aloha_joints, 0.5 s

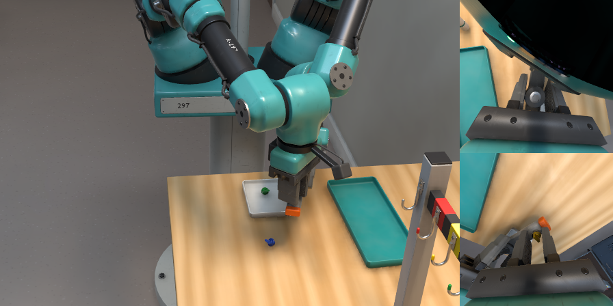R joints -14 65 49 160 -73 -29, 765 22 135, 0 0 -100, 77 -63 0, 22. L joints -12 46 93 108 -14 -123, 707 43 118, 62 -16 -77, -26 -97 0, 32. Camera 1777 -190 868, -84 8 -54, 8 100 2
[-0.213, 0.795, 1.623, 1.887, -0.252, -2.143, 0.34, -0.247, 1.130, 0.857, 2.789, -1.265, -0.511, 0.23]

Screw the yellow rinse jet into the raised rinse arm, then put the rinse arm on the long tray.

[-0.213, 0.795, 1.623, 1.887, -0.252, -2.144, 0.00, -0.248, 1.131, 0.855, 2.786, -1.268, -0.969, 0.23]
